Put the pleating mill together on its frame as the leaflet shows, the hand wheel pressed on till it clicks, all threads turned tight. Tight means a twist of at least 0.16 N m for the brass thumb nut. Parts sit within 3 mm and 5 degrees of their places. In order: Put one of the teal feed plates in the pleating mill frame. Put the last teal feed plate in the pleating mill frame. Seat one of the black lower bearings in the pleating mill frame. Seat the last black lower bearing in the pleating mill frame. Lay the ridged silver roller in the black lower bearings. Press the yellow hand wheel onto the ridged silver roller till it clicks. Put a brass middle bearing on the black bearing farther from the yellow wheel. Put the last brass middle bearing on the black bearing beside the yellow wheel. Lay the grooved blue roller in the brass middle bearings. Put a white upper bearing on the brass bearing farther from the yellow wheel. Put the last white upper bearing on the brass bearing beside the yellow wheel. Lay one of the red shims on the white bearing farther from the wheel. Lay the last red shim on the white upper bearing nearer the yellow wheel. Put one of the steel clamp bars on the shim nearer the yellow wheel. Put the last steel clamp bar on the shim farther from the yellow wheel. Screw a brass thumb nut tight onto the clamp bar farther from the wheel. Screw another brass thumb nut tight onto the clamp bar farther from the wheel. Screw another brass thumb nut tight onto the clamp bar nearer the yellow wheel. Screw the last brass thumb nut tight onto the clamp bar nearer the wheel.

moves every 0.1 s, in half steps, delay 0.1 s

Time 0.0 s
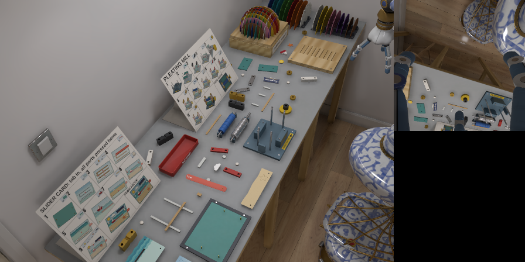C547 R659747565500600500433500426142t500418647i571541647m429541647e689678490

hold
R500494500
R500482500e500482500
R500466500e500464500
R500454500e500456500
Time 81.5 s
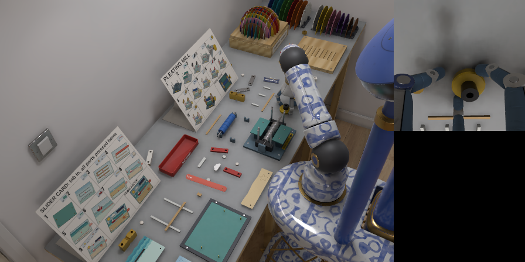C547 R580816576500600500412500453056t500467645i534516646m466517646e565703513

R498500498
R496498498t500501500
hold
R498500500
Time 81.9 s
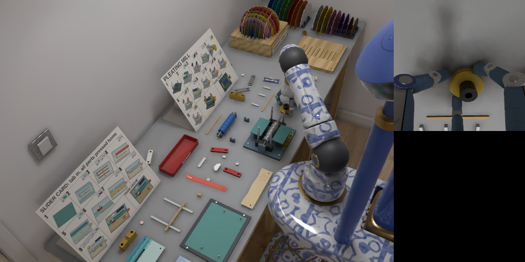C547 R580816575500600500412500453051t500472644i533514646m467514646e565703513

hold
hold
hold
hold
R500472498500498498500
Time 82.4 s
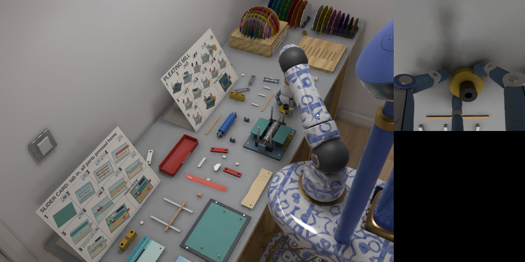C547 R580817575500600500412500453051t500472644i533514646m467514646e565703513

R498442496500494498500e490466477
R493416482502486496500e485442459
R486400467504476494500e484422441
R481396449505468492500
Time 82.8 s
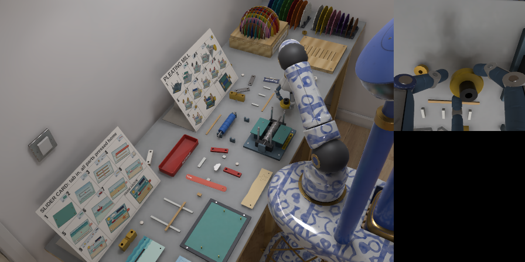C547 R579803573502600502416502446051t500472644i533514646m467514646e563696508

R476404432507466490500
R471416420507464490500
R466428410507464490500
R466448404507468490500
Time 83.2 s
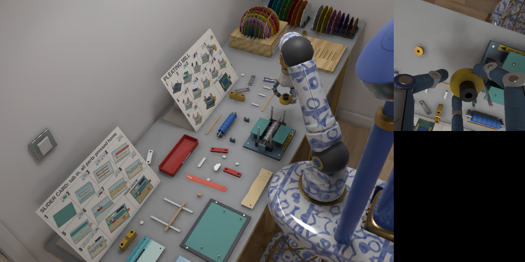C547 R573783558507599509432511427051t500472644i533514646m467514646e561676489

R466472408505472492500
R474502432502480496500
R485524459500488498500
R495522482500494498500
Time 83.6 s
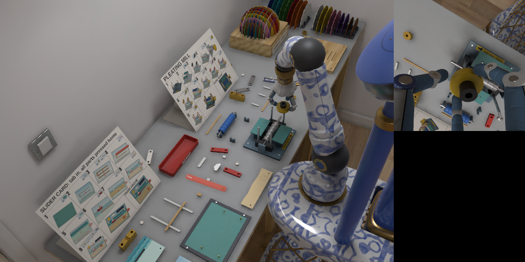C547 R567780542509598515447517417051t500472644i533514646m467514646e563665471

R498508494
hold
R500500500498500500500
hold
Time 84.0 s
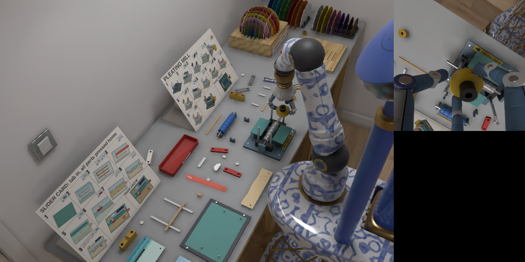C547 R567782540509598515448518416051t500472644i533514646m467514646e563665470

hold
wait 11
R502506504489500507500
R504514506477500514500
R504516506477500516500
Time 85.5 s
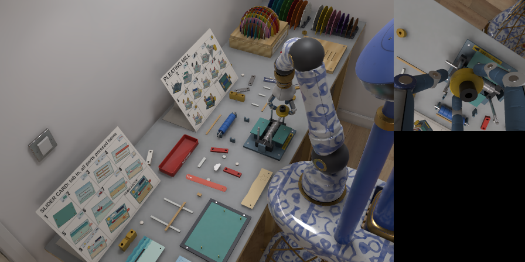C547 R567782540509599514449517416051t500472644i533514646m467514646e563666472

R500516500481500513500e501520538
R498518498483502511500
R500520500485502509500
R502520502485500509500
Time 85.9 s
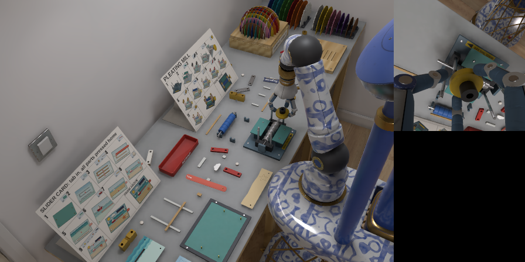C547 R567786540498600497447496415051t500472644i533513646m467514645e564670481

R504518504485500509500
R505518508487500509500
R505518510487500509500
R507516511487500509500
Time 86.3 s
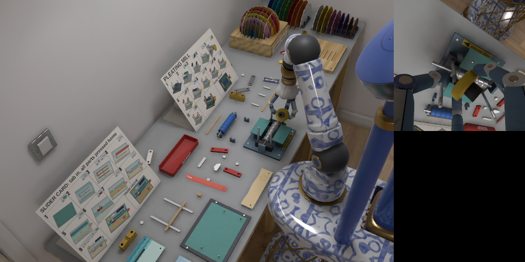C547 R567790541491599486448484416050t500472644i533513645m467514645e565675489

R507510511489500507500
R505504508
R502502502
R496500494
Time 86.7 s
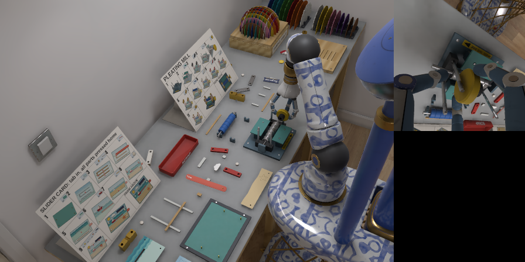C547 R568793543487597479449475418050t500472644i533514645m467514645e567679495

R493500487
R493498489
R496498496
hold
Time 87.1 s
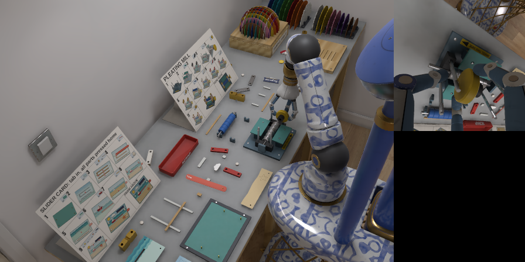C547 R567793541487597479449476418050t500472644i533513645m467513645e567678493

hold
hold
R500474500
R500448500
R502432504
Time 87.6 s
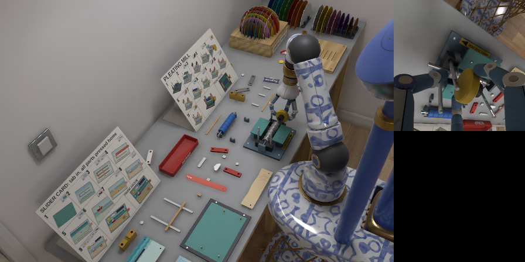C547 R567791541487597479449475418050t500472644i533513645m467513645e567677492

R503436514
R513466551504500496500
R522502588508498495500e491538545
R524548596511498493500
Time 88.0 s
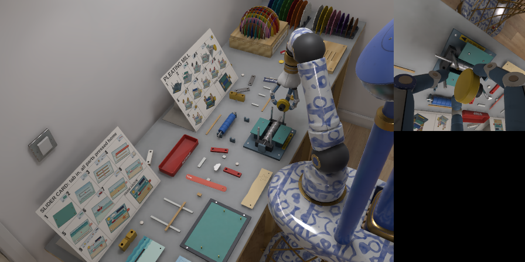C547 R568779543487597480449476417050t500472644i533513645m467513645e569674489

R521584582513498493500
R514604553513498493500
R510608527512500495500e515544543
R503592510508500497500e526532532
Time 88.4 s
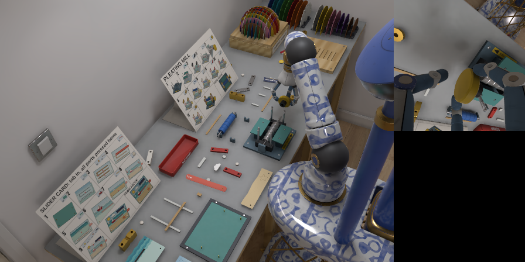C547 R573794562493599487449486415050t500472644i533513645m467513645e567688503

R500568502
R498538498
hold
R502502498502500500500
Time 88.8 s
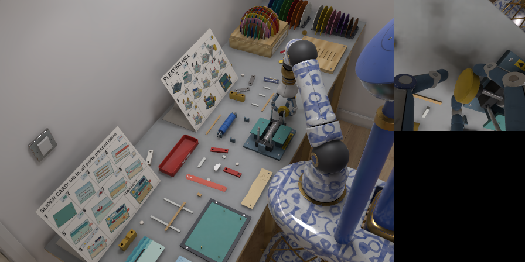C547 R573809564495599490449489415050t500472644i533513645m467513645e570694508

R500500500
hold
hold
hold
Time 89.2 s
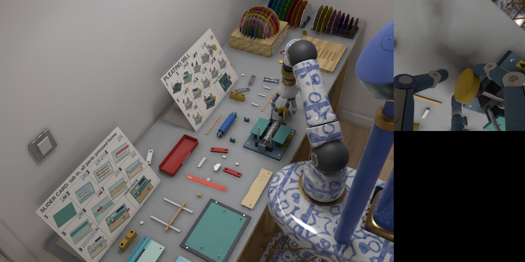C547 R573809564495599491449490415050t500472644i533513645m467513645e570694508

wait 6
R500500498
R496500496
R494500494
R493500491
R493500489
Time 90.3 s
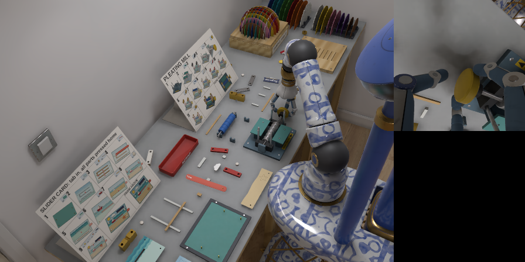C547 R573810563495599491449490415050t500472644i533513645m467513645e570693508

R495500490
R495498490
R493498489
R493500487
